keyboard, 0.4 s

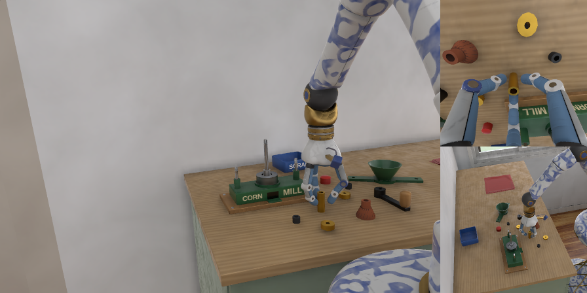R 223 332 771, 0 100 0, -90 0 43, 30, tips 0 -23 147, 20 12 147, -20 12 147. Base. Camera 369, -2 23 97, 100 8 0

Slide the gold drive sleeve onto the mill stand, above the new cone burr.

> f5 x2 thumb 0 3 0 index -2 -1 0 middle 3 -1 0
